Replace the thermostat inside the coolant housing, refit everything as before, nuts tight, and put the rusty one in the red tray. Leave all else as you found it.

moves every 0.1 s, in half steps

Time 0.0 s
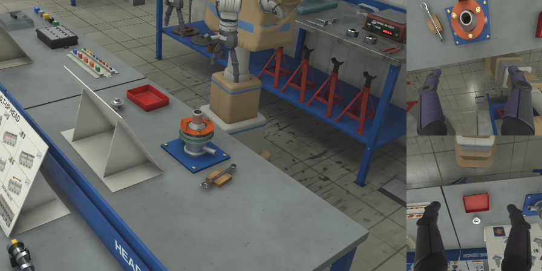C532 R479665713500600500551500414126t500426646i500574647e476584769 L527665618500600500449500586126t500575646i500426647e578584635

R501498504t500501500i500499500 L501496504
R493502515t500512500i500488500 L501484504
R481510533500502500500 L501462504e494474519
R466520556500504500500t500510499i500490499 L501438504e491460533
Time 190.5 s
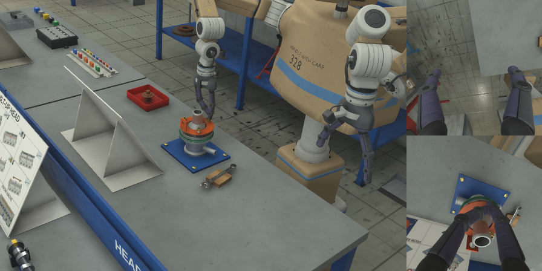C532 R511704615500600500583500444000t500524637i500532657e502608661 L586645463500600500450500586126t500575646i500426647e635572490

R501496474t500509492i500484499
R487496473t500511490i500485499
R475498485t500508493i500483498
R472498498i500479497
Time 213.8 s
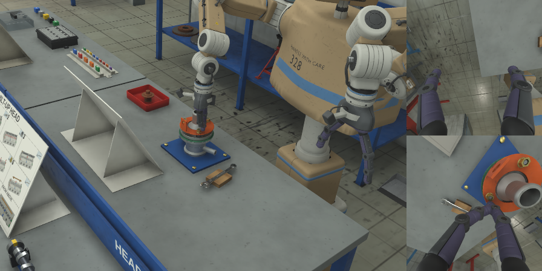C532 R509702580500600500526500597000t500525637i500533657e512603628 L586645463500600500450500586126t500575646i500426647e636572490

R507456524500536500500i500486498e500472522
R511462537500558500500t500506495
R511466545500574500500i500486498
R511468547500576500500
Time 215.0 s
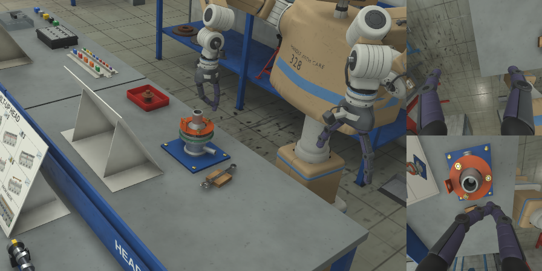C532 R512688594500600500590500544000t500526636i500533656e508597644 L586645463500600500450500586126t500575646i500426647e636572490

hold
Rt500505496
hold
R502498500
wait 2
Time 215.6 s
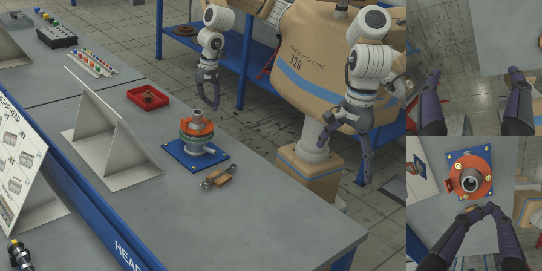C532 R513688593500600500590500544000t500526637i500533656e508597644 L586645463500600500450500586126t500575646i500426647e636572490

hold
Rt500501498i500490500
Rt500481510i500506501
Rt500450519i500528497
Rt500419514i500543490
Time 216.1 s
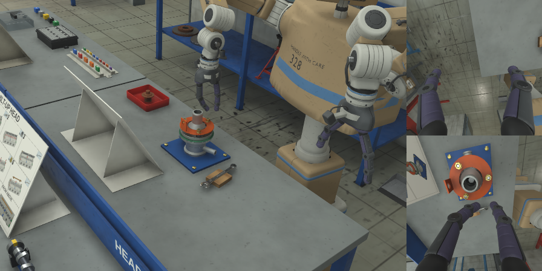C532 R513688593500600500590500544041t500491653i500548656e508597644 L586645463500600500450500586126t500575646i500426647e636572490

Rt500417496i500539488
Rt500446490i500523492
Ri500509497
Rt500494498
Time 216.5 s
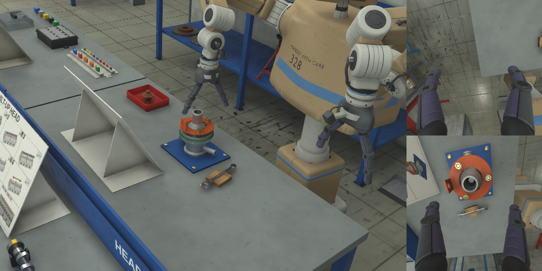C532 R513688593500600500590500544126t500422646i500578646e508597644 L586645463500600500450500586126t500575646i500426647e636572490

Rt500499500i500498501
R501498504500502500500t500513500i500486500
R502498509500508500500t500514500i500486500
R504500511500512500500
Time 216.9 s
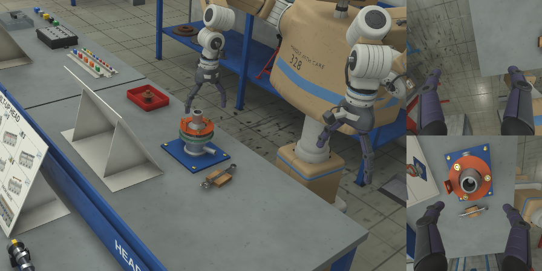C532 R513688594500600500591500541113t500435647i500564648e508597644 L586645463500600500450500586126t500575646i500426647e636572490

R504502511500516500500t500506499i500493498
R503502513500518500500t500505500i500491499
R503500513500518500500t500506500i500489500
R503500513500518500500t500506500i500488500e501496506
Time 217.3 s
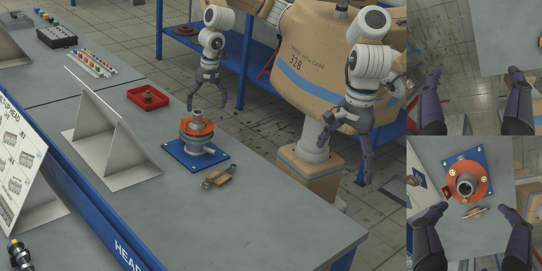C532 R513689596500600500596500529095t500442646i500554647e507598646 L586645463500600500450500586126t500575646i500426647e636572490

R503502513500518500500t500507500i500487500e501496504
R503502513500520500500t500508500i500488500e497504505
R504500511500518500500t500508500i500488500
R503500513500518500500t500508500i500488500
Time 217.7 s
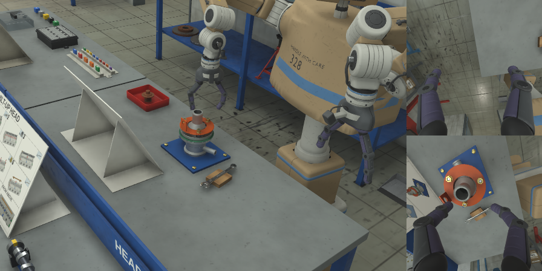C532 R514690598500600500599500515070t500452646i500539647e507598647 L586645463500600500450500586126t500575646i500426647e636572490

R503502513500518500500t500508500i500488500
R503502513500520500500t500508500i500488500
R503502513500520500500t500508500i500488500
R503502513500520500500t500511500i500488500
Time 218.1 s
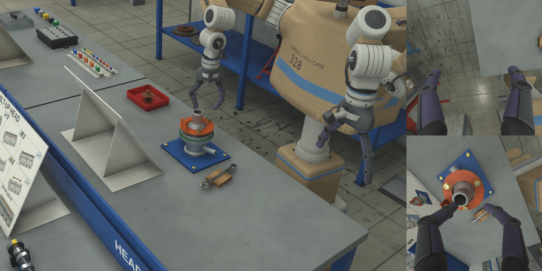C532 R514691600500600500600500501046t500462646i500524647e506599649 L586645463500600500450500586126t500575646i500426647e636572490

R503502513500520500500t500512500i500495500
R503500513500522500500t500512500i500495500
R505502515500524500500t500513500
R507502518500526500500t500502499i500495499
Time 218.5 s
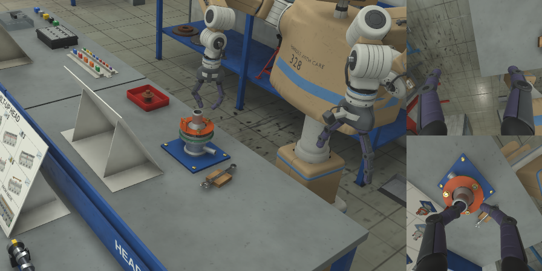C532 R515692603500600500599500484024t500478646i500518647e506600651 L586645463500600500450500586126t500575646i500426647e636572490

R505502517500528500500t500504498i500491497
R505504517500528500500t500502499i500498499
R505504517500530500500t500507499i500495498
R505508517500530500500t500509498i500492497
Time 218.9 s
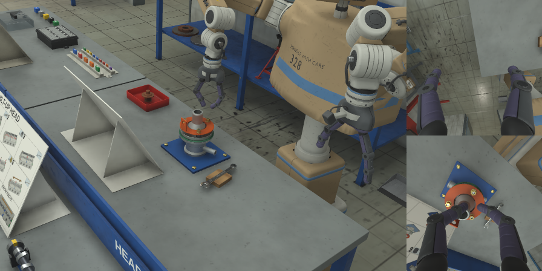C532 R515693606500600500593500464014t500482645i500512644e505601653 L586645463500600500450500586126t500575646i500426647e636572490

R505514517500528500500t500509498i500490497
R505534515500522500500t500498502i500507503e494520501
R504556511500512500500
R503562507500506500500
